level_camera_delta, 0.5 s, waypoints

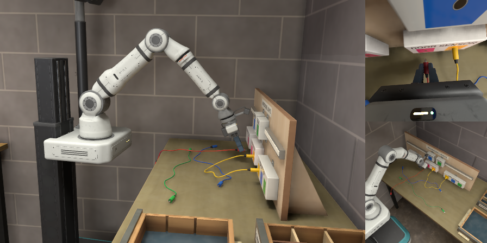R 264 407 1383, 43 90 -4, -10 0 -99, 12. Base. Camera 476, 0 21 98, 100 -2 0

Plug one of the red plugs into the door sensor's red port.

R518501495500500500488 B500500500
